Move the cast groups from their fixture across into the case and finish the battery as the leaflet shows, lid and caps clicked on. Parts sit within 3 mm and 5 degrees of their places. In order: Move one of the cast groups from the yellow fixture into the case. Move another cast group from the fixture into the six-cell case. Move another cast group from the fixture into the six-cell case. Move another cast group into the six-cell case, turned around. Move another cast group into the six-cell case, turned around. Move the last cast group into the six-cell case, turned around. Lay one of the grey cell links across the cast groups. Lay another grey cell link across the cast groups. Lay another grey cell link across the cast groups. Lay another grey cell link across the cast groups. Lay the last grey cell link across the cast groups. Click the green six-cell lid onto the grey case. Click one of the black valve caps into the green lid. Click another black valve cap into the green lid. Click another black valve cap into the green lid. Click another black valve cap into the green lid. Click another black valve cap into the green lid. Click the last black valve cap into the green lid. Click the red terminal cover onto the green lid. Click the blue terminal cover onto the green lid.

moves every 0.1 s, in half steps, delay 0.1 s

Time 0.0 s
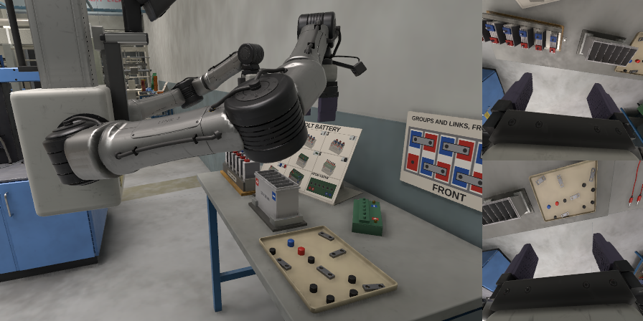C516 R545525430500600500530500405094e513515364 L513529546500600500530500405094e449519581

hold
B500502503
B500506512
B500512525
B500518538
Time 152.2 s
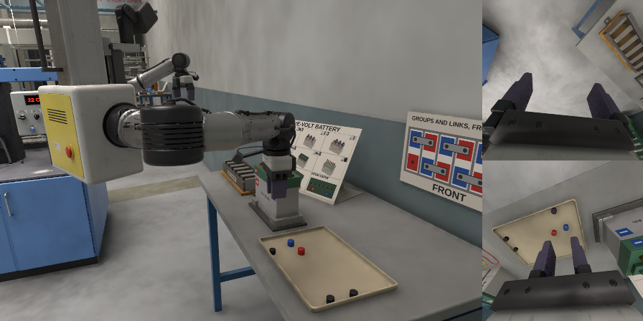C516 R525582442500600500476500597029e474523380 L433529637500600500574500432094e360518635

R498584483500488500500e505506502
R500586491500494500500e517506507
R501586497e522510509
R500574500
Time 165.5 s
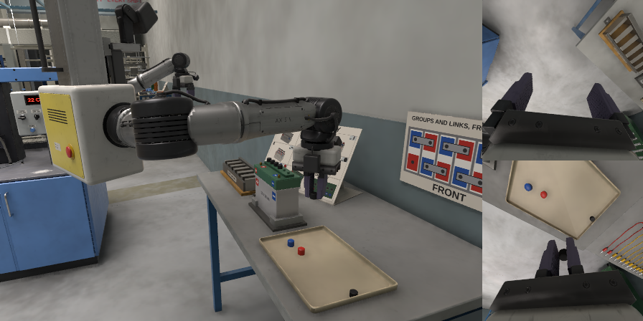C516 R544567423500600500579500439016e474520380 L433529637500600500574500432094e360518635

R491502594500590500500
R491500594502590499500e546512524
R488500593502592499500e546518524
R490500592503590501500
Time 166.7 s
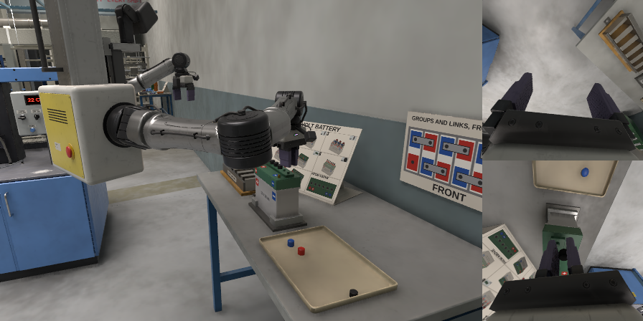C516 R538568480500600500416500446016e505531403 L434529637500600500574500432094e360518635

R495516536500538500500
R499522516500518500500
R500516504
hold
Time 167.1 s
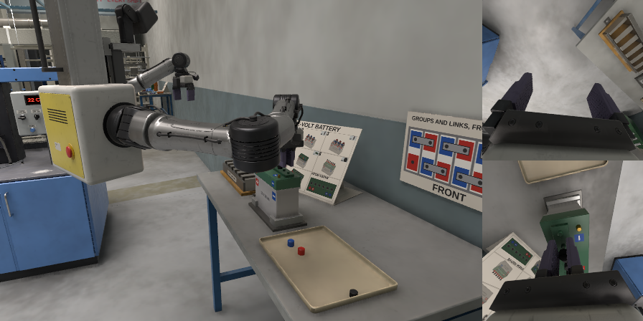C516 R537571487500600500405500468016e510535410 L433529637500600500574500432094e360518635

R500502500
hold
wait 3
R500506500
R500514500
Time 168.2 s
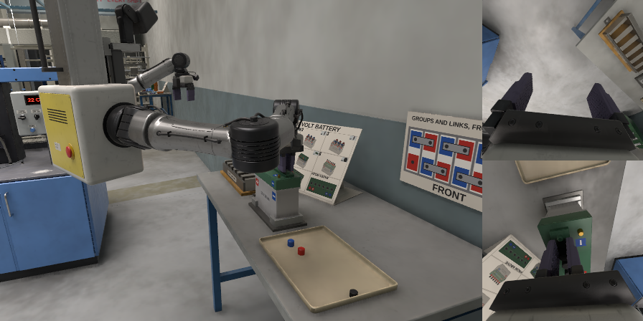C516 R537575487500600500405500468016e510535410 L434529637500600500574500432094e360518635

R500516500
hold
hold
hold
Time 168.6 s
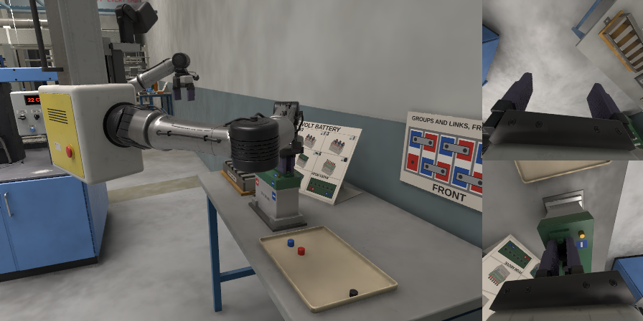C516 R537576487500600500405500468016e510535410 L434530637500600500574500432094e360518635

R500506500
R500500500
R500498500
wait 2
R500500500500500500515
hold
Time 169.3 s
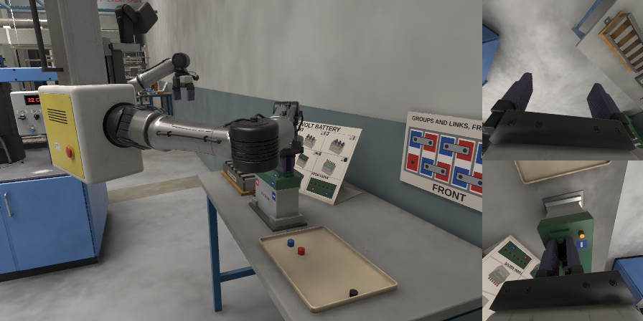C516 R537576487500600500405500468016e510535410 L433529637500600500574500432094e360518635

R500500500500500500509
hold
hold
hold
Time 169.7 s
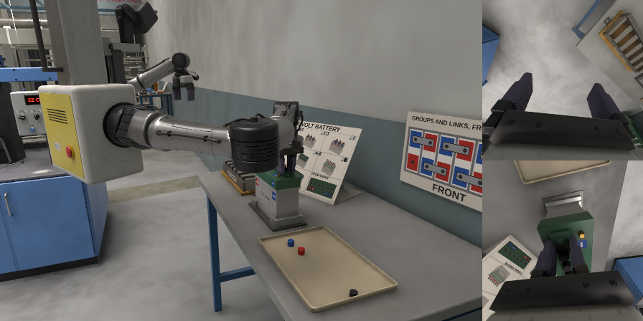C516 R537576487500600500405500468025e510535410 L433529637500600500574500432094e360518635

R500492500
R500474500
R503466487500500500504
R510468466
R518478433
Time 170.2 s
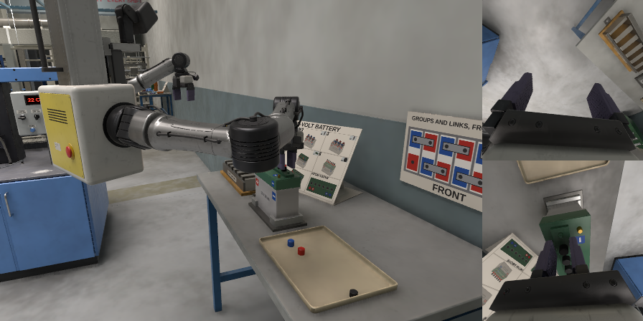C516 R537571486500600500405500468025e510534409 L433529637500600500574500432094e360518635

R525490403
R529498383e437468431
R532500377e433468437
R534500376e435468445
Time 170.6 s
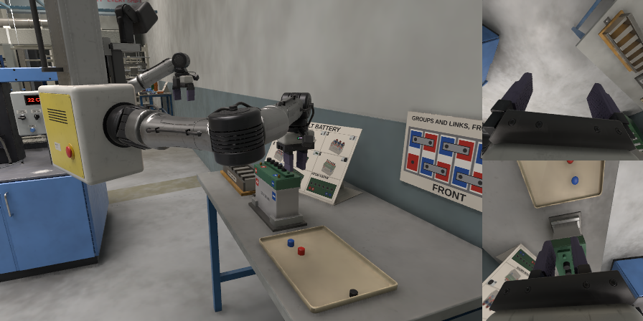C516 R542568467500600500405500468029e500528398 L434529637500600500574500432094e360518635

R533500374e439472454
R534500376
R532502377
R532506377
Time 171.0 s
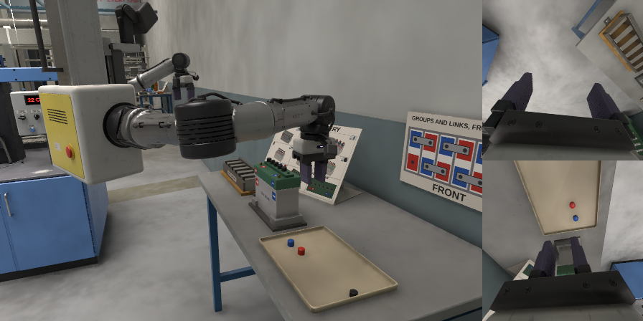C516 R550568440500600500405500468029e487522388 L433530637500600500574500432094e360518635

R531516379
R531532386
R527550402e493508495
R522566422e501518497
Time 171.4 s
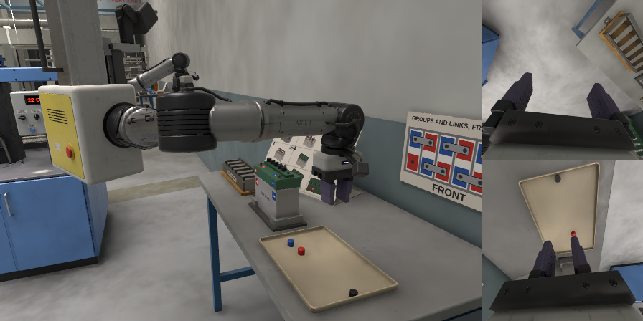C516 R556572414500600500405500468029e480519384 L433529637500600500574500432094e360518635

R514576444
R511582463
R509590478
R505592488
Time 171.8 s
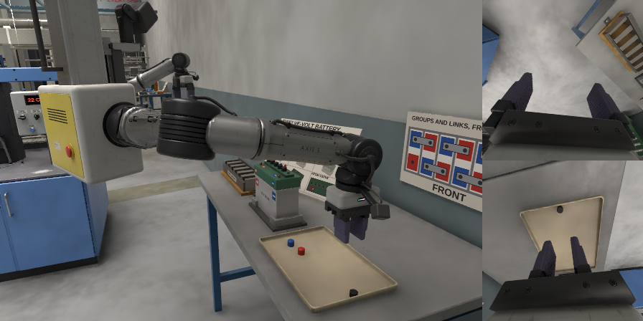C516 R560587400500600500405500468029e482522384 L433529637500600500574500432094e360518635

R500590496
R499578498
R501560502
R501536502
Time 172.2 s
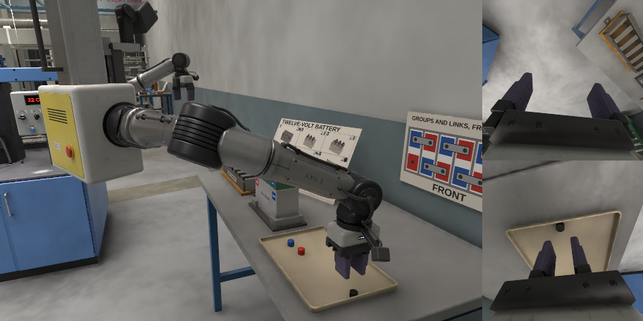C516 R560606398500600500405500468029e487526387 L433529637500600500574500432094e360518635

hold
hold
hold
hold
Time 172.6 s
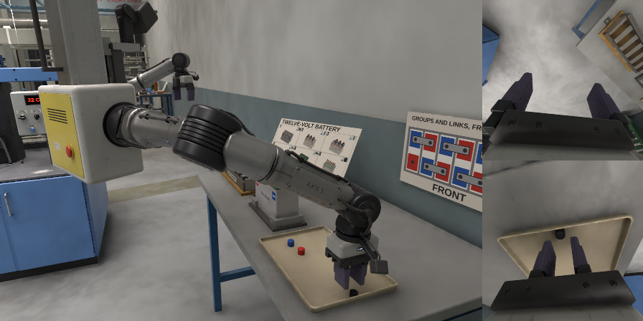C516 R560611398500600500405500468029e488527388 L433529637500600500574500432094e360518635

R500500500
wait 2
R504510498
R505522497
R502528499
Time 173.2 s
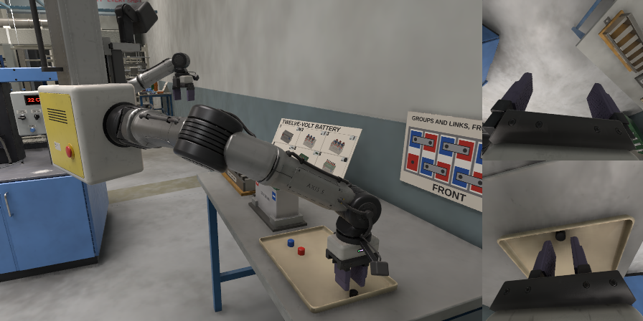C516 R561613398500600500405500468029e490528389 L433529637500600500574500432094e360518635

R499524498500500500480
R499514498
hold
hold
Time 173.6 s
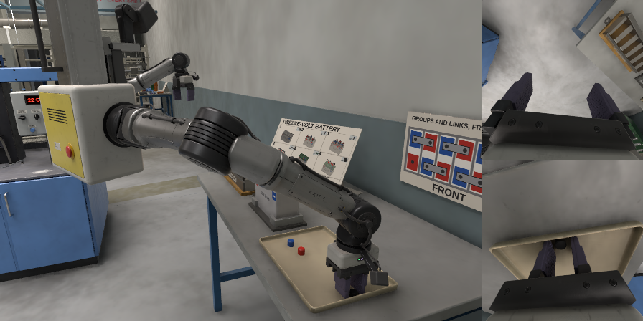C516 R561617398500600500405500468029e491529390 L433529637500600500574500432094e360518635

hold
hold
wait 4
R500498500
R500484500
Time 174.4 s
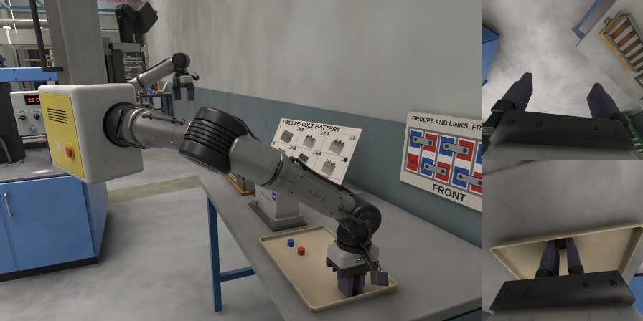C516 R561617398500600500405500468016e491529390 L433529637500600500574500432094e360518635

R500462500
R500430500e473486482
R500400500e464482478
R499382503500496500500e465478479
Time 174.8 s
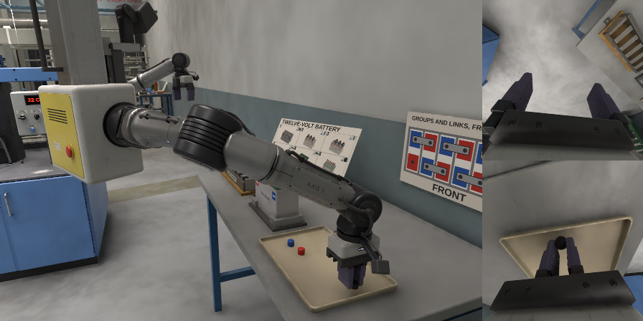C516 R561605398500600500405500468016e486526386 L433530637500600500574500432094e360519635

R498376510501490502500e472478485
R495378525501474502500e477478489
R491386540500456500500e486484494
R484410557500436500500
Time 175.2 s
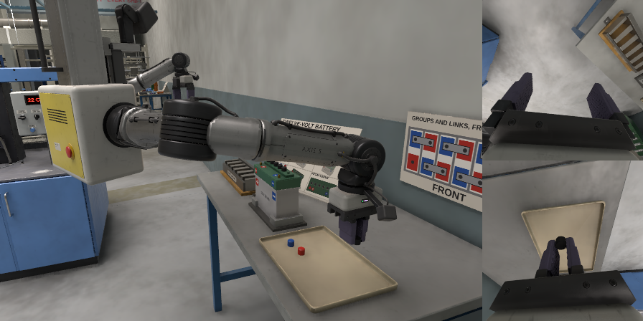C516 R560579401500600500411500455016e480521384 L434530637500600500574500432094e360518635

R480438572501420502500
R478468582501412502500
R479490584500410500500
R478500582500410500500
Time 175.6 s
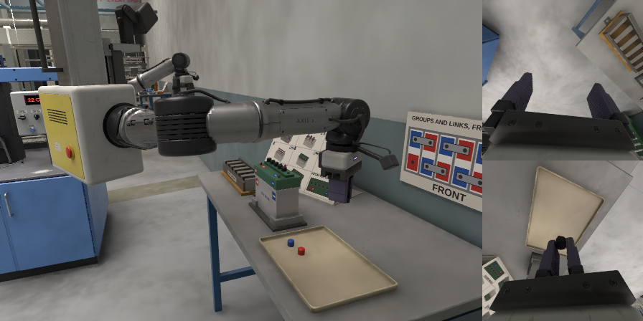C516 R556568415500600500444500417016e480520384 L434529637500600500574500432094e360518635

R479500580501410502500e521514510
R479500580501410502500e524516513
R480500581500412500500e525514514
R478502582500412500500
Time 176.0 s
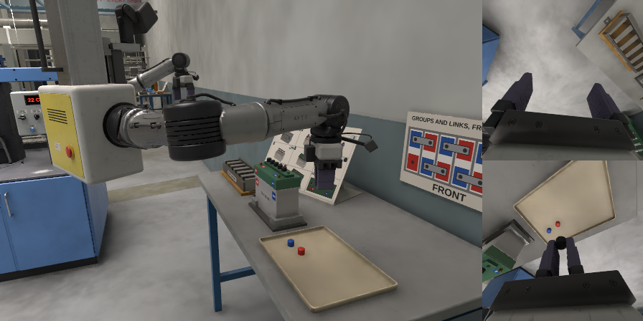C516 R552567432500600500508500400016e484522386 L433529637500600500574500432094e360518635

R479500580500412500500
R479500580500410500500
R479500580500410500500
R479500580501412502500
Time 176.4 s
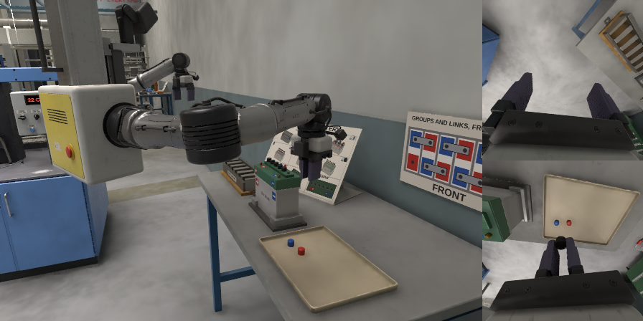C516 R547568452501600500574499433016e493526392 L433529637500600500574500432094e360518635

R479500580501412502500
R478500580500410500500
R479500580500414500500
R483502569500426500500
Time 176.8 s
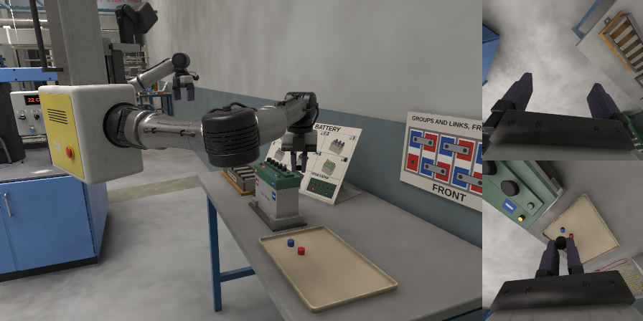C516 R543568467500600500599500485016e500528398 L434529637500600500574500432094e360518635

R487504554500440500500
R491514531500462500500
R496524513500484500500
R497518504500496500500
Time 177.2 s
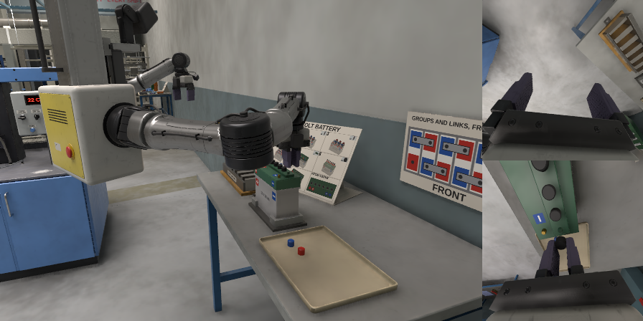C516 R540570479500600500595500531016e507532405 L434529637500600500574500432094e360518635

hold
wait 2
R500500500
hold
hold
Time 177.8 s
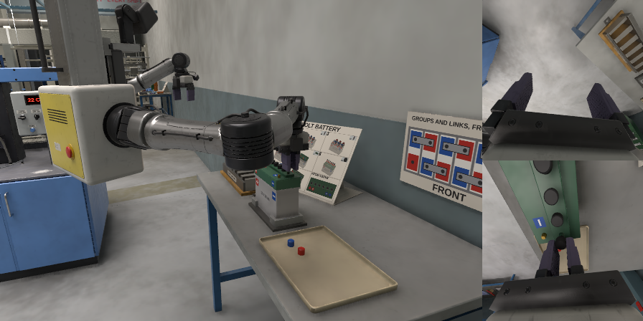C516 R539571479500600500595500531016e507532405 L433529637500600500574500432094e360518635

R501508502
R501514502
R500516500
R500518500
R500520500
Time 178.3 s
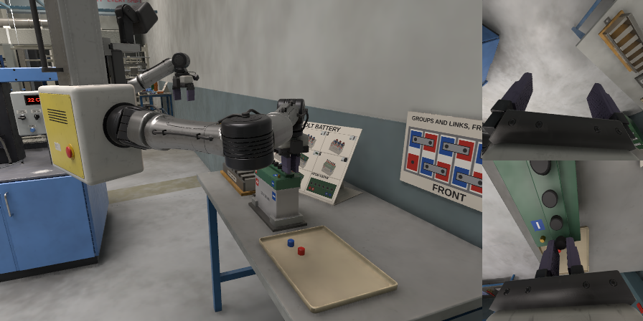C516 R540574479500600500595500531016e507532405 L433529637500600500574500432094e360518635

R500518500
hold
hold
hold
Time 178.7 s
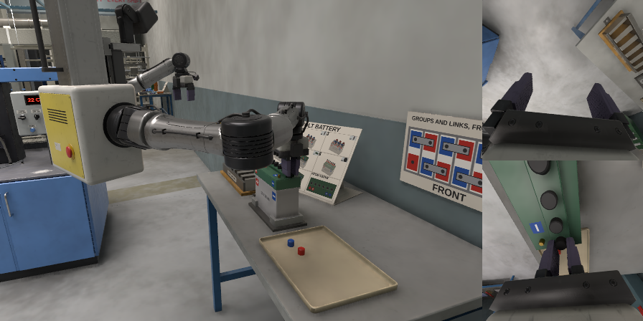C516 R540575479500600501595500532016e506532405 L434530637500600500574500432094e360518635

R500506500
R500500500
R500498500
hold
hold
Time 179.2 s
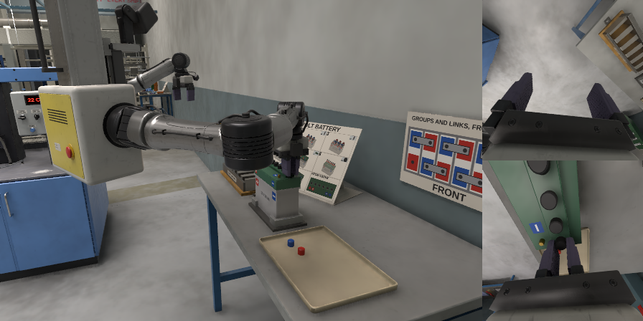C516 R540575479500600500595500531016e507532405 L433530637500600500574500432094e360518635

R502500499500500500515
hold
R500500500500500500509
hold
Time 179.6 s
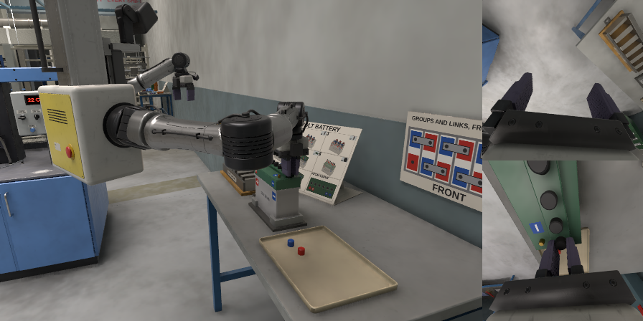C516 R540575479500600500595500531016e506532405 L433529637500600500574500432094e360518635

hold
hold
R500492500
R499474498
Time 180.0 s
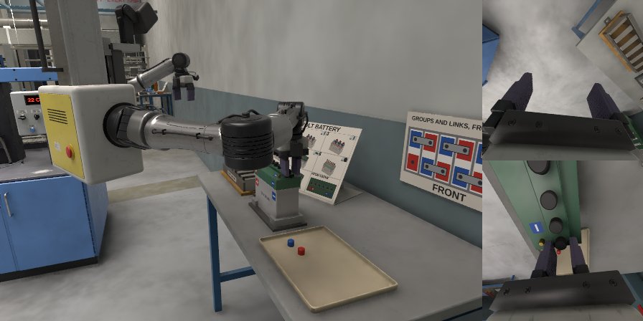C516 R540575479500600500595500532025e506532405 L433529637500600500574500432094e360518635

R500466491500508500506
R500470478500524500500
R501480457500544500500
R502490436500566500500e462486456
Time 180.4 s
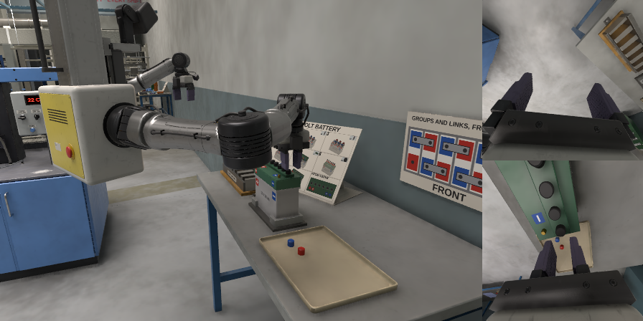C516 R540569476500600500598500520030e505531403 L434529637500600500574500432094e360518635

R499498422500580500500e452484453
R500502415500588500500
R500504415501590502500
R500508415501590502500
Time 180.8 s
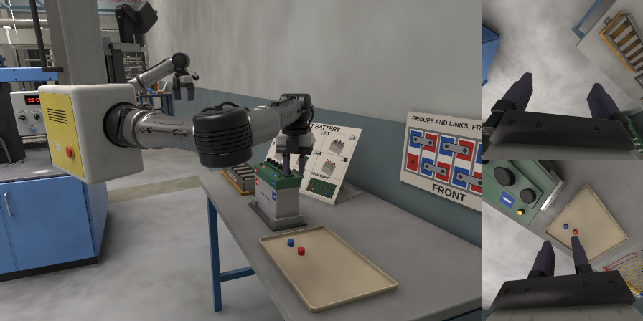C516 R540568457500600500588500453031e492526391 L433529637500600500574500432094e360518635

R501524417500586500500
R500548424500580500500
R501568439500566500500
R501580457500546500500e480500487
